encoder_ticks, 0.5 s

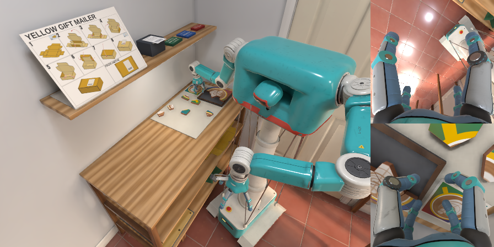R joints -19 22 83 74 12 -99 2, -113 -693 887, -15 8 -98, -2 -100 -8, 58, tips 0 -36 123, 36 0 123, 0 36 124, -36 0 123. L joints 71 38 -77 91 -101 80 -23, 462 139 1043, 0 0 -100, 0 -100 0, 126, tips 0 73 123, 73 0 123, 0 -73 123, -73 0 123. Torso joints 648. Base. Camera 851 364 1797, -45 -60 -66, -77 63 -5
1833,2297,2994,2889,2183,920,2075,58,0,-36,123,36,0,123,0,36,124,-36,0,123,2851,2483,1168,3087,894,2955,1788,126,0,73,123,73,0,123,0,-73,123,-73,0,123,648,0,0,2048

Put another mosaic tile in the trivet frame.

1994,2300,2937,2927,2096,893,2257,59,0,-36,124,37,0,123,0,36,124,-37,0,123,2851,2483,1168,3087,894,2955,1787,126,0,73,123,73,0,123,0,-73,123,-73,0,123,648,0,0,2048
